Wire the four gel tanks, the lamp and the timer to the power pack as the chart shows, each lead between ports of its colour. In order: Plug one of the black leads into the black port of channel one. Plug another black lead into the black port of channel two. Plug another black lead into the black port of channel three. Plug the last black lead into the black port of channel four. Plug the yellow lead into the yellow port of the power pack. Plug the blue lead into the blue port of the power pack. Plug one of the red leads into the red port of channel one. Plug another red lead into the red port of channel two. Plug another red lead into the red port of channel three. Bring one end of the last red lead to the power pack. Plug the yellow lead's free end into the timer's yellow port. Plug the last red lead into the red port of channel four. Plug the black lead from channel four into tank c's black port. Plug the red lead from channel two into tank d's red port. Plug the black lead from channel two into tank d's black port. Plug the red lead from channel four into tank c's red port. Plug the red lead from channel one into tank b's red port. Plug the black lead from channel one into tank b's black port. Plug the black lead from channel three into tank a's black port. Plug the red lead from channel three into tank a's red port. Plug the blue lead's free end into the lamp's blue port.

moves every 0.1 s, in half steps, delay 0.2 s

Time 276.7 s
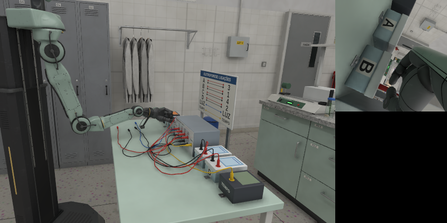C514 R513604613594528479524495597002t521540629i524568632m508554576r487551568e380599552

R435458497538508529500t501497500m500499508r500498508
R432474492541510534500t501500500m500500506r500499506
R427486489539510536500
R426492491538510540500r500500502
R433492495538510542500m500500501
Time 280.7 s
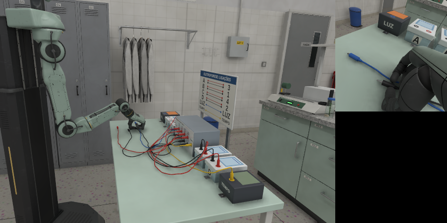C514 R450630628484593532589499546003t523540629i525573630m508552589r487548580e366602545

Rt500503500i500499501
Rt500503500i500502501
Rt500504500
Rt499504500
Rt500499500i500500501
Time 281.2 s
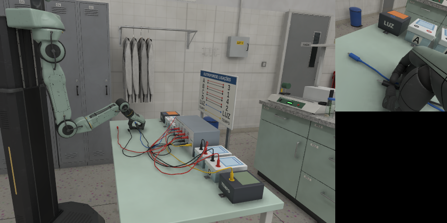C514 R450630628484593532589500546000t523543629i525571630m508552589r487548580e366602545

Rt500501499i500498500m500500499r500500499
Rt501502498i500496499m500500496r500500496
hold
Rm500500496r500500496
Rm500500496r500500497
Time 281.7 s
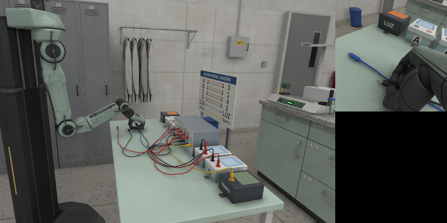C514 R450630628484593532589500546000t523544628i524570630m508552586r487548576e366602545

Rm500500496r500500497
R498502500t500504499i501496499m500500496r500501497
R498486500t500505498i501495498m500501498
R498468500t500506498i501494498m500501500r500501499
R506444499499498494500t501506497i501493497r500501500
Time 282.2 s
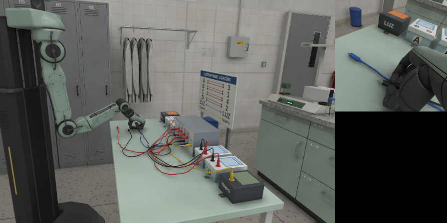C514 R449629628483593532589500546000t522545628i525570630m508552580r487549572e366602545

R515426499499494487500t501507497
R524414502499488479500t501508496i501492496
R534412502496482472500
R543418500492478465500t501509496i502491496m500500499
R548430499491476461500t501510495i502490495r500500499
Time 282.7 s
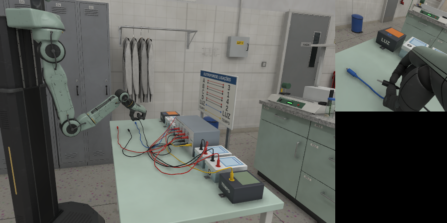C514 R454611628494595530585489552000t523545628i524569630m508553581r487550572e370601548

R548448497489476460500m500500497r500501498
R548464497487478460500t501511494i502489494r500501497
R548478499485478460500t501512494i502488494
R549486499483478457500i502488493
R550494497483478459500t501513494i502487493
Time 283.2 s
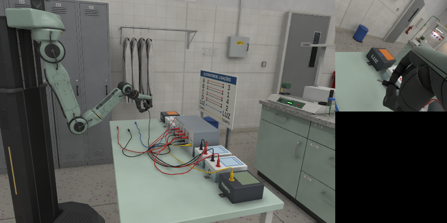C514 R470595627527594520559467574000t523545628i524569631m508553578r487551569e379599553

R548496497483478459500t502514493
R548498497483478459500i503486492
R548500497481480459500
R548502497481482459500t502515492i503485491m500501499
R549502499481482459500
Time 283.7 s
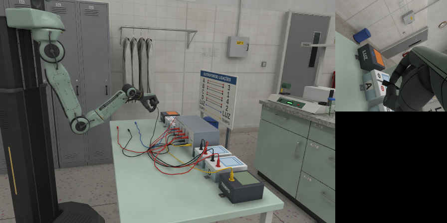C514 R484594626556582514531464588000t523545629i524569631m508553578r487551568e381599553

R552502498479482458500
R552504496479484458500
R556506497479484458500
R560506498477486458500
R567508495478488460500
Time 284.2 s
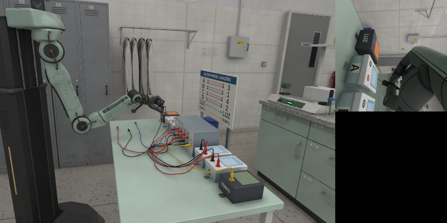C514 R501594625584553512500478598000t523545629i524569631m508554577r487551568e385598553

R567512495479490466500t502515491m500500499r500501499
R552522496485494476500
R532530495491498486500
R513522497
R502506500499500498500t501514492i503486491
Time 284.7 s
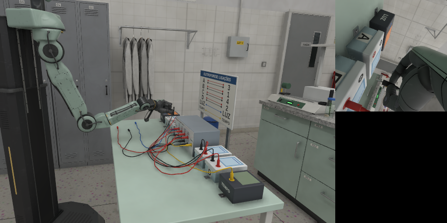C514 R517598624594531511489496599000t523545629i524569631m508554576r487552568e391596554

Rt501512493i502487492
Rt500508496i501491495m500500499r500500499
Rt501507497i502493496
hold
hold
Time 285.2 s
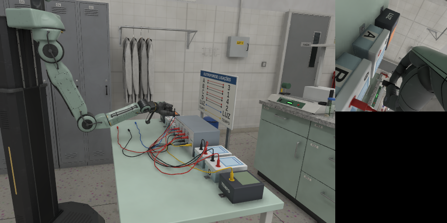C514 R518599624595530511489497599000t522545629i524569631m508554575r487552567e391596554

hold
hold
R497510497500498502500
R496522493
R497522493
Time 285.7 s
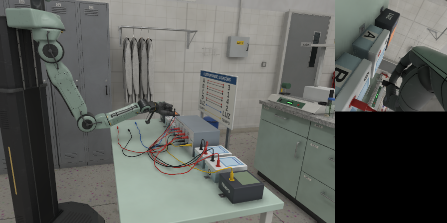C514 R517599624595530512489497599000t523545629i525569631m508554575r487552567e391596554

R499518498
R498514500
R498510500
R500508500
R502508500
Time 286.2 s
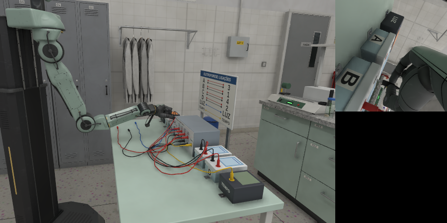C514 R517604623594531512488497599000t523545629i525569631m508554575r487552567e390596553

R502508500
R500508500
Rt501508496i501492495m500500501r500500501
Rt501509495i501490494
Rt502511494i502489494
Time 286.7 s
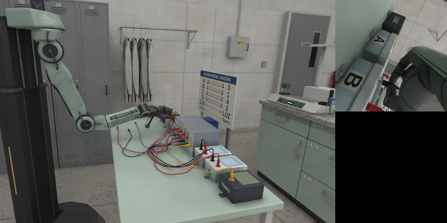C514 R517605623595530512488497599000t522545629i525569631m508554575r487552567e390596553

Rt502513493i502487493
R500504500t503515492i503485491
R500508498
R500514498t503516491
R500518498
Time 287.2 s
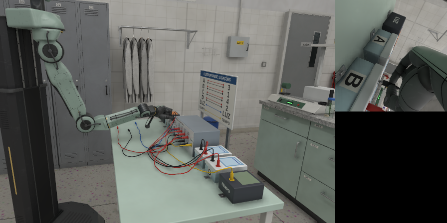C514 R517606623595530512488497599000t522546629i524569631m508554576r487552568e390596553

R500518498
R499520498
R499522498
R500522498
R500522498
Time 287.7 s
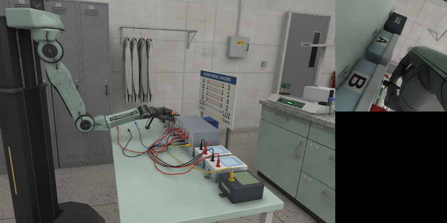C514 R517607623595530512489496599000t521546628i524569631m508554576r487552568e390596553

hold
R499520498
R499516498
R499514498
R498510500
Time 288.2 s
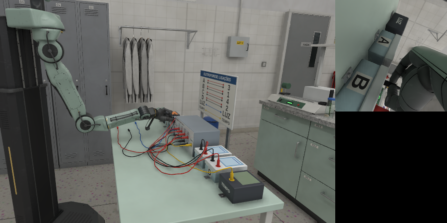C514 R517609623595530512489496599000t520546628i524570631m508554576r487552568e389596553

R500504500
hold
R498504500
hold
hold
R500502502t503507497i502492496
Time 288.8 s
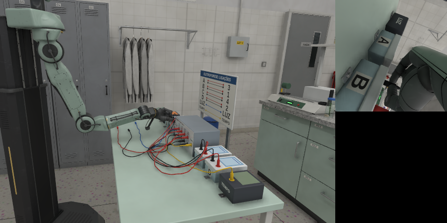C514 R517609623594531512489497599000t521546628i524569631m508554576r487552568e390596553

R499500506t499500500i500499500
Rt500499500i500501500
R495498503
R480492499t501500500i500502500
R460482495502500500500t500499499
R443462491505502505500t500495499i499505500m500500501
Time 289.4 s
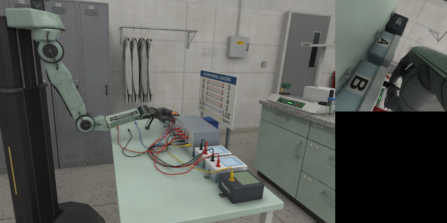C514 R516608623594531512488497599000t521544629i525570631m508554576r487552568e388597552

R435446487511504513500t501493500i499505500m500499506r500498505
R441444482519510525500i499504499m500498509r500499506
R449450480525514535500m500498509r500499506
R452458478528516539500m500500507r500499506
R450468478529518542500t500499500r500498505
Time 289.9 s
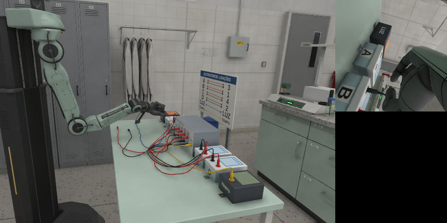C514 R500597620590543511495485599007t522538628i523576631m508552583r487551573e378600549

R448476478529520544500m500501503r500498504
R447482480527520543500
R447486480527522543500
R447488480526524545500r500500501
R445490481525524545500
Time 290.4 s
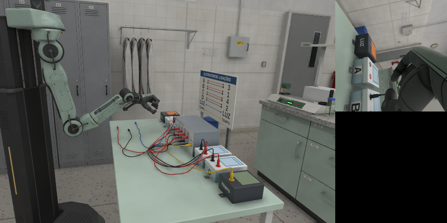C514 R484591614569572513523462590009t522537628i523576630m508553589r487548579e373601546

R445494481523524542500
R447498481523526542500
R446502483523528544500
R444512483522526546500
R446524483520526546500
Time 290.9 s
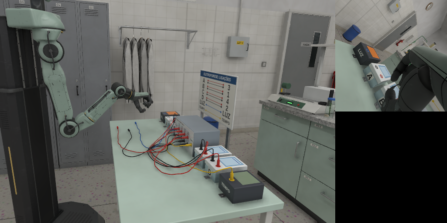C514 R468590609539590520559459570009t522536628i523576630m508553589r487548580e368602544

R446546483516528545500
R448570486514528546500
R452586487510524543500
R458594488506520536500
R467586490503518530500
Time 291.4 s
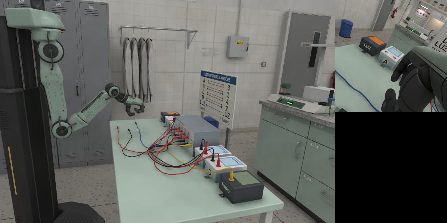C514 R451603605505595531588482545009t522536628i523576630m508553589r487548580e358602539

R475568492503514523500
R484540496501508513500
R494514499499502504500
hold
hold
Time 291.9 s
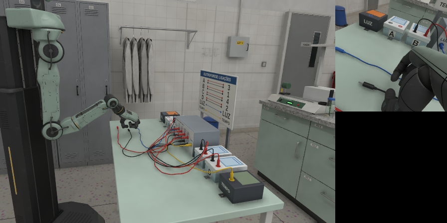C514 R443620603488593534594500533009t522536628i523576630m508553589r487548580e351602536

hold
hold
R497508514500498500500
R493518529500496500500
R491526539500496500500
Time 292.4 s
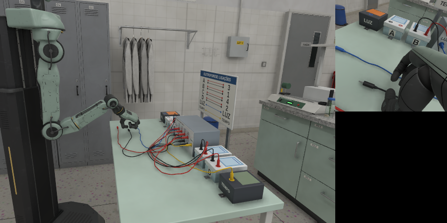C514 R443621605488593534594500534009t522536628i523576630m508553589r487548580e351602536

R489526540500496500500
R488526532502496500500
R491524522502496500500
R495522513
R499518506
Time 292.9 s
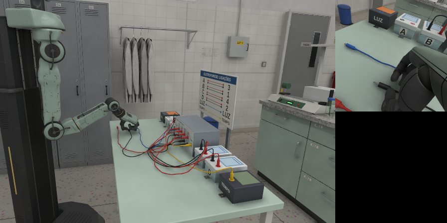C514 R440628614486593533593501537009t522536628i523576630m508553589r487548580e352602536

R498510501
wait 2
Rt501499501
Rt500500501i500498500
Rt500504500i500495500
Rt500504500i501495500
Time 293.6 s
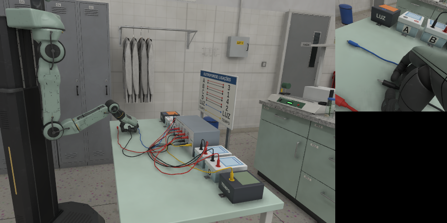C514 R440630615486593533593500538008t522537628i523576630m508553589r487548580e352602535

Ri501495500
Ri501495500
Rt500501500i500495500
Rt500502500i500495500
Rt500499500i500499499
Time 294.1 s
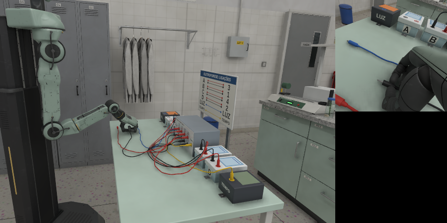C514 R440630615486593533593500538001t522541628i525568631m508553590r487548580e352602535

Rt500502499i500498498m500500498r500500498
Rm500499496r500500496
Rt500504499i500497499
Rm500500496r500500496
Rm500500496r500500497
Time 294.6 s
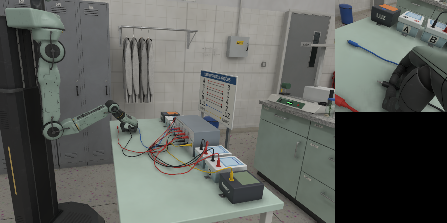C514 R440631615486593533593500538000t522541628i525567630m508552586r487548576e352602535

Ri501496498m500500496r500500497
Rm500500496r500501497
R502498500
R502484500t501507497i501493497m500501498r500502498
R502466500500500498500t501509496i501492496m500501498r500501498
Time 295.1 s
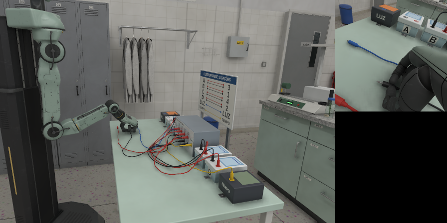C514 R440630615486593533593500537000t522542628i525567630m508552580r487549572e352602536

R505446503499498496500t501507497i501494497m500501498r500501498
R511430507500494492500t501507497i501493497m500501497r500501498
R524420514498486481500t501509496i501492496r500501498
R536416521498480473500t501508497
R544420524495478468500i501493497
